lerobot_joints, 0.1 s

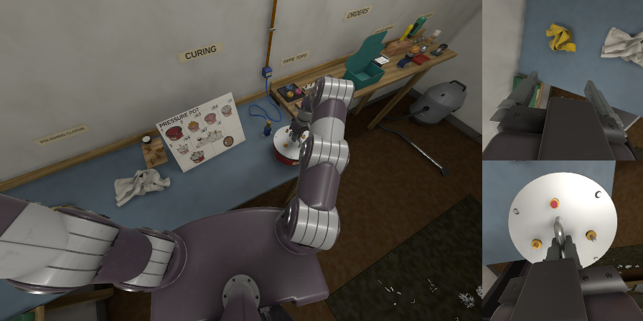R joints 26 66 -4 82 0 37 -42, 505 -401 138, 0 1 -100, 27 -96 -1, 13. L joints 65 13 -5 131 0 10 -51, 232 560 377, 21 46 -86, 30 -87 -39, 94. Torso joints 823. Base. Camera 9 -14 882, 49 -10 -87, -20 -98 0
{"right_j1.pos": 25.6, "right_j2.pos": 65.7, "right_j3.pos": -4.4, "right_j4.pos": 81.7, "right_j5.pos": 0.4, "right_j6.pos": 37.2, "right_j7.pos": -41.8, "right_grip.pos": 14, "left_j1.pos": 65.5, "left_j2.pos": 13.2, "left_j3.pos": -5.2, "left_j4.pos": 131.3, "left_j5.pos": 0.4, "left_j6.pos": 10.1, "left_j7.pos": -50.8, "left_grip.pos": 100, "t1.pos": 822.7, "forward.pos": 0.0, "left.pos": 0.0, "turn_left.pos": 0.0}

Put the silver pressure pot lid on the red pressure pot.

{"right_j1.pos": 25.5, "right_j2.pos": 66.0, "right_j3.pos": -4.3, "right_j4.pos": 81.5, "right_j5.pos": 0.4, "right_j6.pos": 37.0, "right_j7.pos": -41.7, "right_grip.pos": 1, "left_j1.pos": 65.6, "left_j2.pos": 13.3, "left_j3.pos": -5.2, "left_j4.pos": 131.3, "left_j5.pos": 0.7, "left_j6.pos": 10.0, "left_j7.pos": -51.2, "left_grip.pos": 100, "t1.pos": 823.0, "forward.pos": 0.0, "left.pos": 0.0, "turn_left.pos": 0.0}
